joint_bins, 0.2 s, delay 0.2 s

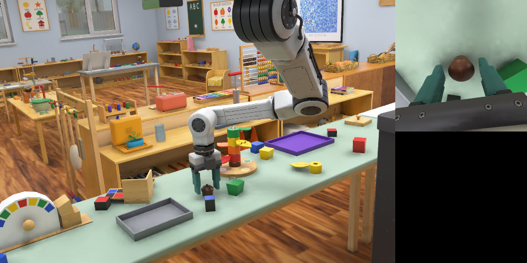R joints 69 53 -110 100 -131 81 44, 685 -19 831, 0 0 -100, -5 -100 0, 58. Torso joints 565. Base. Camera -352 521 1368, 86 -43 -28, -47 -88 -7

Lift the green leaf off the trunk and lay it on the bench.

137 136 140 145 129 134 138 158 127 128 128 128
